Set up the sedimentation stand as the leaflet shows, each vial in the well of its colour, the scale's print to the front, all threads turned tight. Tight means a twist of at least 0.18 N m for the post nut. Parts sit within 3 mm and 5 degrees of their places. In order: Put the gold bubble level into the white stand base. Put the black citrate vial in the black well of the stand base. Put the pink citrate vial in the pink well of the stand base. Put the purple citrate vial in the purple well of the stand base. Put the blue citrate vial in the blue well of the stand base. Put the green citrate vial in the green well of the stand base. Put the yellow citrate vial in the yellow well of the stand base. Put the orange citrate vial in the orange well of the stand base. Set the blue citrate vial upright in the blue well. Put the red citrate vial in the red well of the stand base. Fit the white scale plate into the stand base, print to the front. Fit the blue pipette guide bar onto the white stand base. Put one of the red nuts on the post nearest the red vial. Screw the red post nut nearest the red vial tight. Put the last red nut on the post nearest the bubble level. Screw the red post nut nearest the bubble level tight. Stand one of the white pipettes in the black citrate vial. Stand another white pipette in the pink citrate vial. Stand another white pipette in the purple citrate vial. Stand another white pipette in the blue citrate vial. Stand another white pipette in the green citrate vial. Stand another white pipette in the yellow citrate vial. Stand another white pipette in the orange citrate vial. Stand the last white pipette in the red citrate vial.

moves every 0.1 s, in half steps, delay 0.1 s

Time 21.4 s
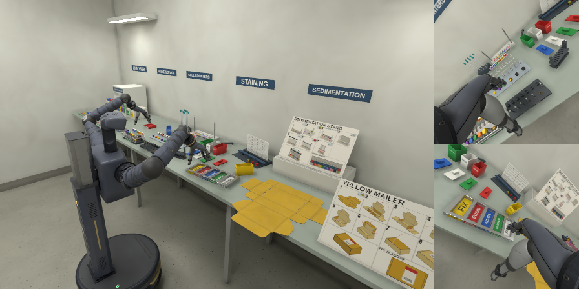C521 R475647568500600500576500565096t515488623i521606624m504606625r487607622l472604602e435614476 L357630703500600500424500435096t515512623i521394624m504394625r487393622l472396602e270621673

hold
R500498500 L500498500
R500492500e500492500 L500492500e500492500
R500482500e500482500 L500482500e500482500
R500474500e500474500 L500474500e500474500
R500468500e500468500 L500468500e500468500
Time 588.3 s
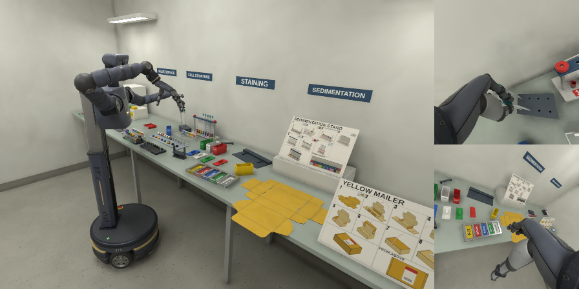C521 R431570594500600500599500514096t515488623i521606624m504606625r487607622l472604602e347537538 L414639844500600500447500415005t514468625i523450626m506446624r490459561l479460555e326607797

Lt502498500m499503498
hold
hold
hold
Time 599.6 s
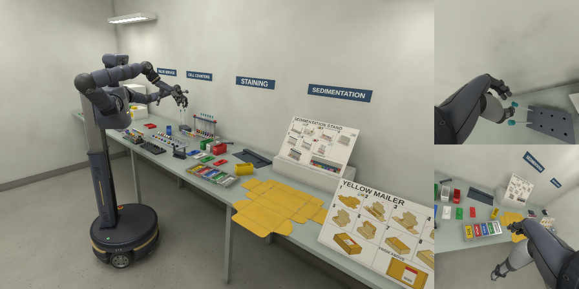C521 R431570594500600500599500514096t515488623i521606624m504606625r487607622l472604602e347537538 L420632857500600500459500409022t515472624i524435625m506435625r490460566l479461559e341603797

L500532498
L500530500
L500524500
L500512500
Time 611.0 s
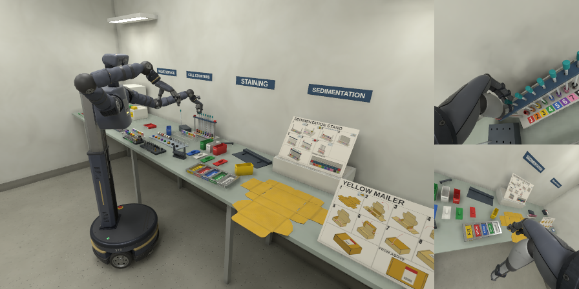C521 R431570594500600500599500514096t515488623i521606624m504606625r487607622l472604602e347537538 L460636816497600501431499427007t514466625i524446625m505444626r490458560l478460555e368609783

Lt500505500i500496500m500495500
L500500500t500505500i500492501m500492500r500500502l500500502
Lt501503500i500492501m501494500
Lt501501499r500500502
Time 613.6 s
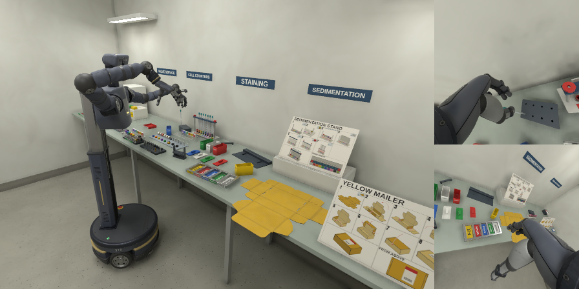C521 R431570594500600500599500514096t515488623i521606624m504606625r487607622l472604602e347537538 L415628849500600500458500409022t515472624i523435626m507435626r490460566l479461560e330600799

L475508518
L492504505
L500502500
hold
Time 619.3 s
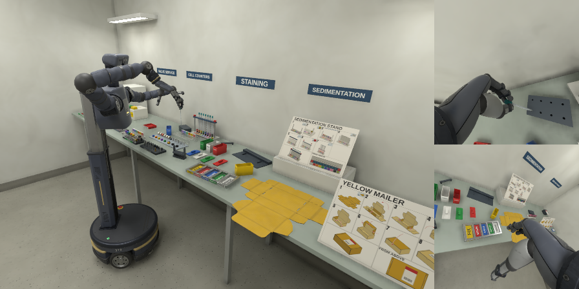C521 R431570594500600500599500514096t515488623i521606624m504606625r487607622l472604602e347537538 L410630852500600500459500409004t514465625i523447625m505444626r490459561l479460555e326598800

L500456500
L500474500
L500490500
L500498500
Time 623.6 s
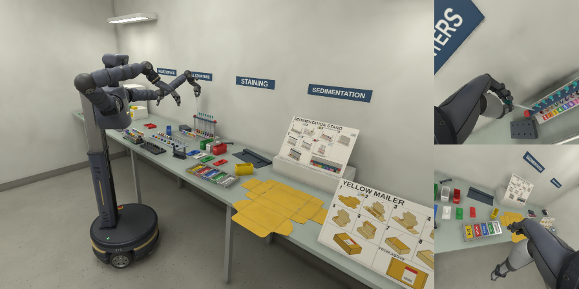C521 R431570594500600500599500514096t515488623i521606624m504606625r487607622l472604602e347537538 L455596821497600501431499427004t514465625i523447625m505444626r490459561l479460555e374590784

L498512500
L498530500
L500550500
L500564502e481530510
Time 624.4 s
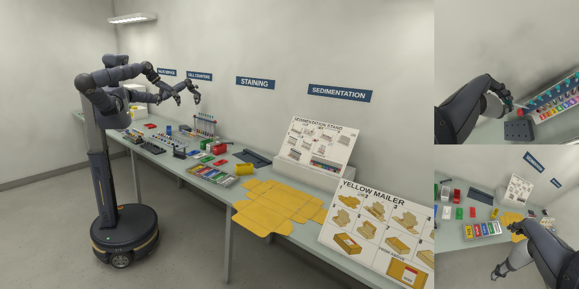C521 R431570594500600500599500514096t515488623i521606624m504606625r487607622l472604602e347537538 L454617821496600501432498427004t514465625i523447625m505444626r490459561l479460555e367601786

L500562500
L500554500
L500546500
L500542500
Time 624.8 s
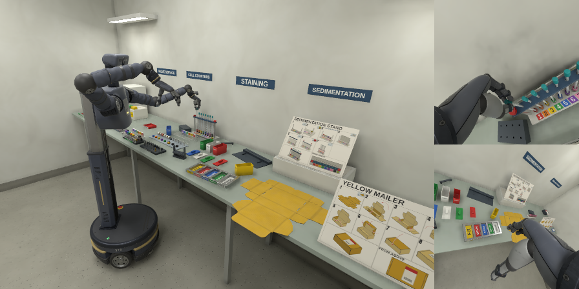C521 R431570594500600500599500514096t515488623i521606624m504606625r487607622l472604602e347537538 L454629821496600501432498427004t514465625i523447625m505444626r490459561l479460555e365607786

L500538498
L500534500
L500520502
hold
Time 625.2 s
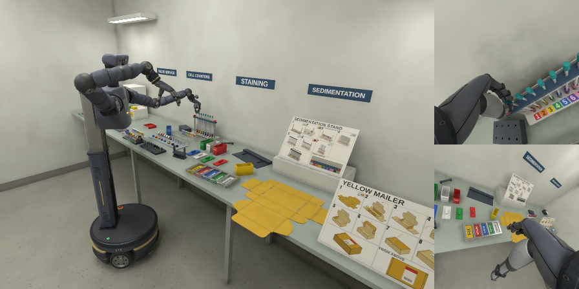C521 R431570594500600500599500514096t515488623i521606624m504606625r487607622l472604602e347537538 L455636821496600501432498427004t514465625i523447625m505444626r490459561l479460555e364609786

hold
hold
Lt500499500i500502500m500501500
L500498500t500501500i500501500m500501500
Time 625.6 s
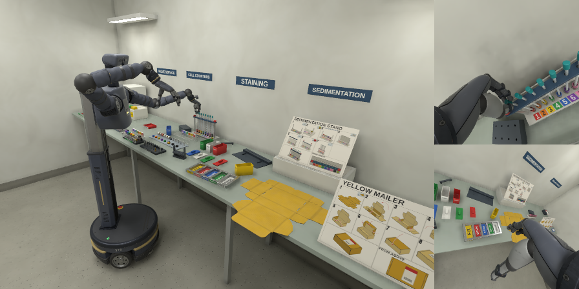C521 R431570594500600500599500514096t515488623i521606624m504606625r487607622l472604602e347537538 L455636821497600501432499427005t514465625i523447625m505444626r490459561l479460555e364609786

Lt500501500i500498500m500498500
Lt500502500i500497500m500497500
Lt500503500i500495500m500495500
Lt500506499i500492500m500492499r500500501l500500501
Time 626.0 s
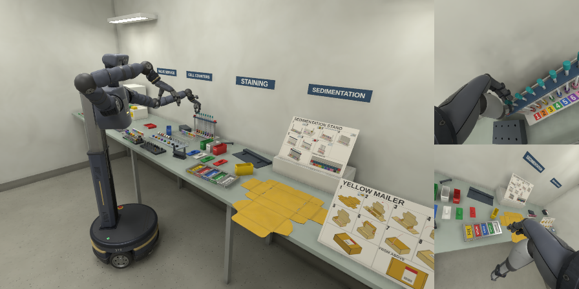C521 R431570594500600500599500514096t515488623i521606624m504606625r487607622l472604602e347537538 L454636821496600501432499427010t514468626i523444625m505441627r490459561l479460555e364609786

Lt501505499i500491500r500500502l500500502
Lt501503499m501496499r500501503l500501503
Lr500501503
Li501498501
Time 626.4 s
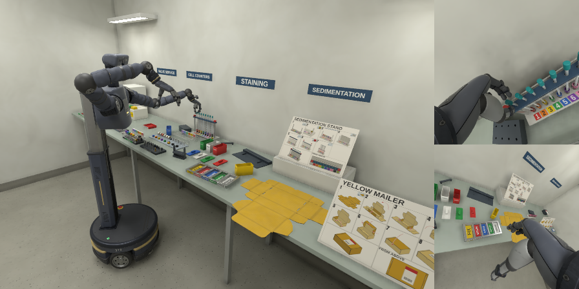C521 R431570594500600500599500514096t515488623i521606624m504606625r487607622l472604602e347537538 L454636821497600501432499427022t515472624i523436625m506435625r490460564l478461558e364609786

Lr500500502l501500501
hold
L500494500
L500484500t500499500
L500472500
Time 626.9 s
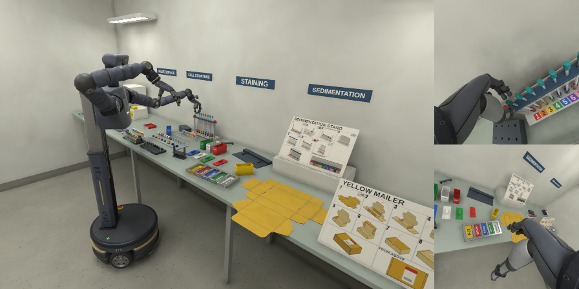C521 R431570594500600500599500514096t515488623i521606624m504606625r487607622l472604602e347537538 L455635821496600501432498427023t515472624i524434626m506435625r491460566l479461559e364609786

L498464500
L498462500
L500468500
L500480500
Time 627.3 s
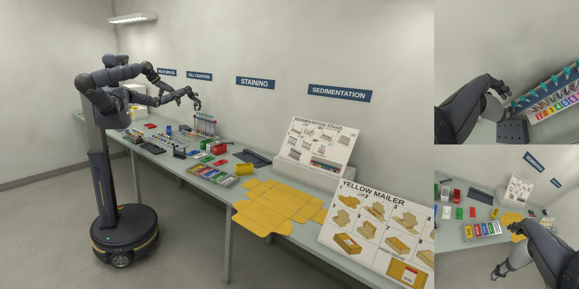C521 R431570594500600500599500514096t515488623i521606624m504606625r487607622l472604602e347537538 L454628821497600501432499427022t515471624i524434626m506435625r491460566l479461559e365606786

L500492500
hold
hold
L487494511t500504500i500496500m500496500
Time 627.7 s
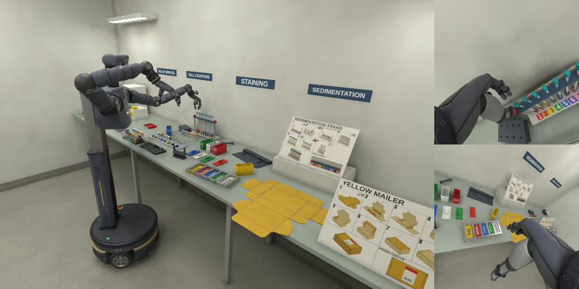C521 R431570594500600500599500514096t515488623i521606624m504606625r487607622l472604602e347537538 L454626821496600501432499427022t515471624i524434626m506435625r491460566l479461559e366605786

L472490524t500513500i500488500m500488500
L450486544t500518500i500482500m500482500
L433482562
L422478571t500508500e437482535
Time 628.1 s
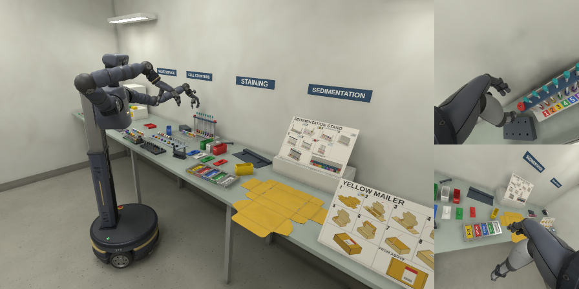C521 R431570594500600500599500514096t515488623i521606624m504606625r487607622l472604602e347537538 L445623829496600501432499427055t515488624i524418626m506418625r491460566l479461559e358604791

L418478573e437476535
L418476569e434478530
L419476561e438478525
L432478546e443480519
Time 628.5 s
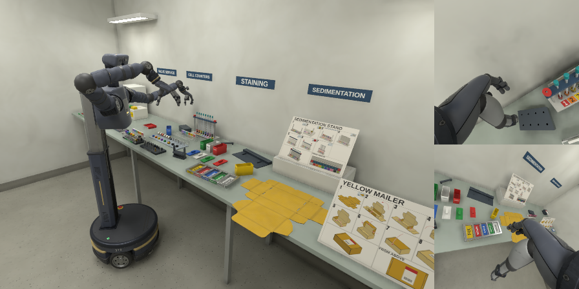C521 R431570594500600500599500514096t515488623i521606624m504606625r487607622l472604602e347537538 L427618844497600501432499427060t515491625i524416626m506416625r491460566l479461559e343600797

L451484532e461482513
L473492518e479486508
L491498507e490494503
L498502502
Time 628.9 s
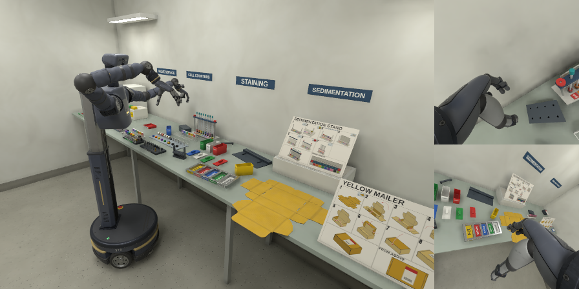C521 R431570594500600500599500514096t515488623i521606624m504606625r487607622l472604602e347537538 L420616849497600501432499427060t515491625i524416626m506416625r491460566l479461559e337597799

hold
hold
hold
hold
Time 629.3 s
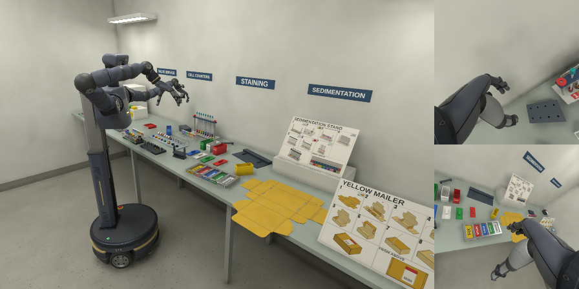C521 R431570594500600500599500514096t515488623i521606624m504606625r487607622l472604602e347537538 L420616849497600501432499427060t515491625i524416626m506416625r491460566l479461559e337597799

hold
hold
hold
hold
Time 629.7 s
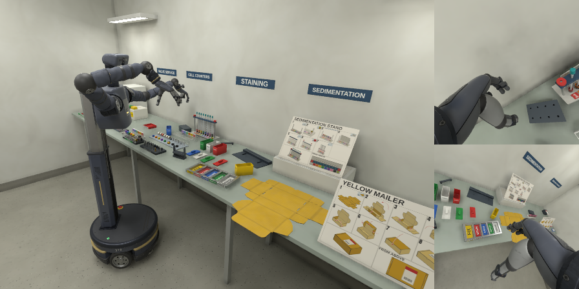C521 R431570594500600500599500514096t515488623i521606624m504606625r487607622l472604602e347537538 L420616849496600501432498427060t515491625i524416626m506416625r491460566l479461559e337597799

done
